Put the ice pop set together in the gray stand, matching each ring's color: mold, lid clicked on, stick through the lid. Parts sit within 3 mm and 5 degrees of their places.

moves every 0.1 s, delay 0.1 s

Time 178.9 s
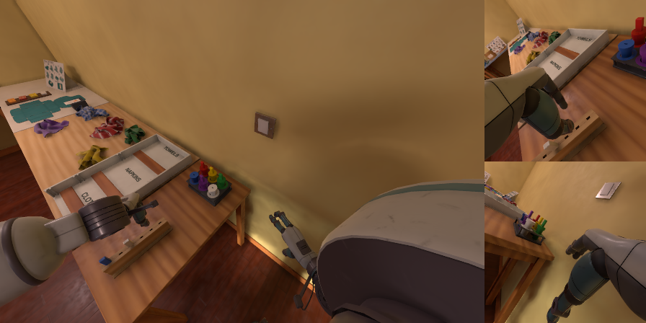C544 R536666316479582553470443576119t521486652i530630654m506630654e597609165 L402645322500600501562501421014t521466653i523417655m509445593e343564217

L476504469499483501500e497500478
L479506471498484501500e498502481
L482504478498487500500e498500485
L487504484499491500500
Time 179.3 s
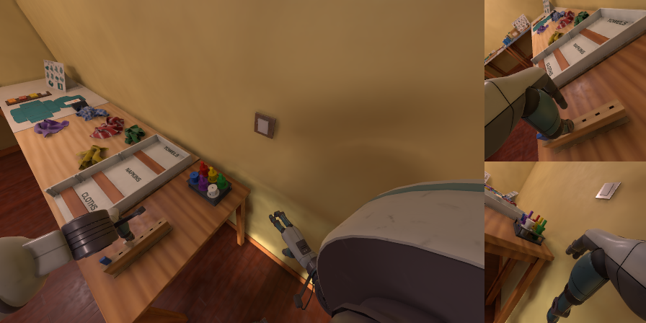C544 R536666317479582553470443576119t521486652i530630654m506630654e597610166 L391646310500600501579501439014t521466653i523417655m509445593e341564207

L493503491499495500500
hold
hold
L500502500
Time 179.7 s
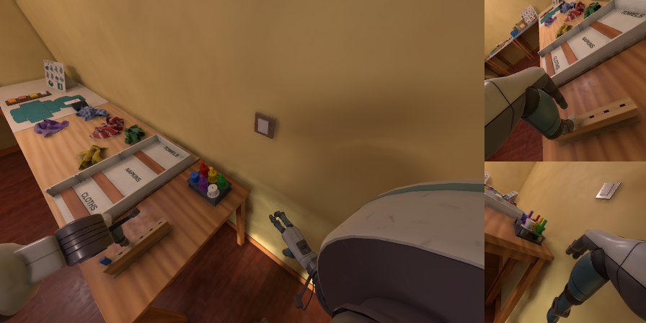C544 R536666316479582553470443576119t521486652i530630654m506630654e597609165 L389647306500600500583500444014t521466653i523417655m509445593e341564203

L499510499501502501500
L499519499501504502500t500498500i500501500
L499522499
L500520500t501494499i501505499m500500499e502507502
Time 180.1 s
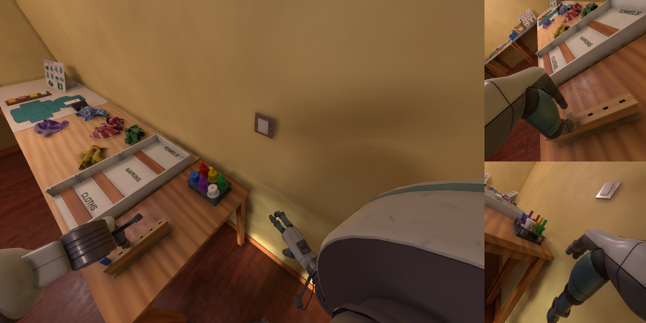C544 R536666316479582553470443576119t521486652i530630654m506630654e596609165 L388652306499600501581502442013t521465653i523418655m509445593e342566203

L500516500t500497500i500502500m499500500e501504502
L500510501t500496500i500503500
L501505500t500497501i500502501m500500501
Lt500496500i500504500
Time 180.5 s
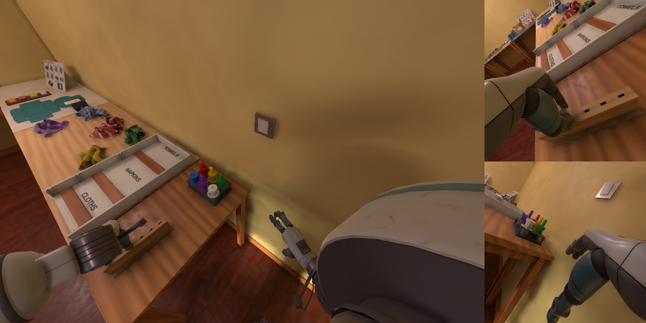C544 R536666316479582553470443576119t521486652i530630654m506630654e596609165 L388658306498600501581502442007t521460653i523421655m508445592e342569204

Lt500495500i501504500
Lt500494500i501505500
L500501500t500495500i501504500
Lt500499500i499500500
